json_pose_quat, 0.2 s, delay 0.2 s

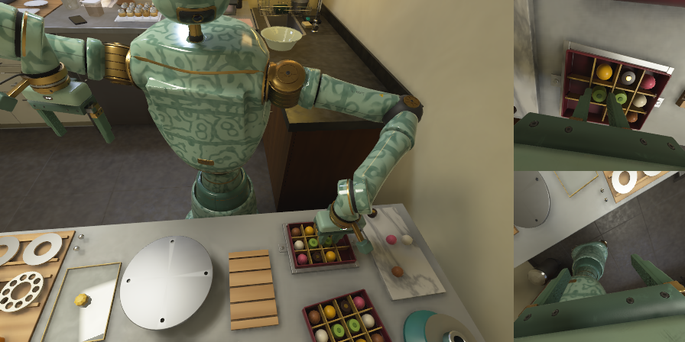R 343 -200 284, 0 1 -100, 0 -100 -1, 110. L 376 422 37, 0 0 -100, 26 -96 0, 28. Base. Camera 707 243 659, -66 -7 -75, -16 99 4
{"right": {"position": [0.343, -0.200, 0.284], "rotation": [0.003, -1.000, -0.001, 0.001], "gripper": 0.110}, "left": {"position": [0.376, 0.422, 0.037], "rotation": [0.002, 0.991, 0.133, -0.002], "gripper": 0.028}, "base": [0.000, 0.000, 0.000]}

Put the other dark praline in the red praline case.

{"left": {"position": [0.376, 0.422, 0.040], "gripper": 0.039}}
